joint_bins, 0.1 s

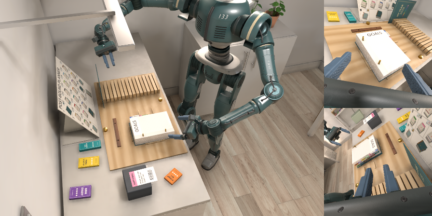R joints 57 73 -71 77 -36 58 -64, 513 -362 242, 36 76 -54, 74 -59 -33, 24. L joints 51 45 -72 72 136 -45 97, 548 146 149, 24 -85 -46, -95 -30 7, 110. Torso joints 491. Base. Camera 1266 677 1199, -53 -46 -72, -67 74 2

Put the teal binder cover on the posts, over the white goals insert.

132 126 124 112 125 137 111 55 128 128 128 128 128 128 128 255 128 128 128 128
